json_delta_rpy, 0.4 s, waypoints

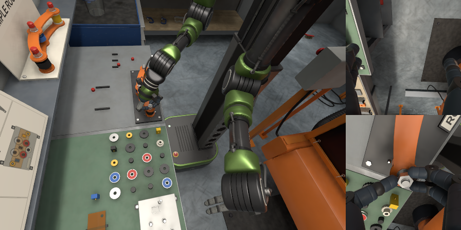R 361 93 69, -5 -3 -100, -86 -51 6, 13, tips 0 -16 130, 12 15 131, -12 15 131. L 161 540 130, 3 8 -100, -100 7 -2, 126, tips 0 75 145, 12 -74 147, -12 -74 147. Base. Camera 419 519 702, -21 -49 -84, -97 20 12

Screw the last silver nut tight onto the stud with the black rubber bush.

{"right": {"position": {"x": 0.6, "y": -0.4, "z": -0.9}, "rotation": {"roll": 0.0, "pitch": -0.3, "yaw": -52.0}, "grip": 0.00, "thumb": {"thumb_x": 0.0, "thumb_y": 9.1, "thumb_z": -6.4}, "index": {"index_x": 0.0, "index_y": -5.5, "index_z": -3.2}, "middle": {"middle_x": 0.0, "middle_y": -6.8, "middle_z": -4.0}}, "left": {"position": {"x": 0.0, "y": 0.2, "z": -0.2}, "rotation": {"roll": -0.1, "pitch": 0.0, "yaw": 0.0}}, "base": {"forward": 0.1, "left": 0.1, "turn_left": 0.0}}
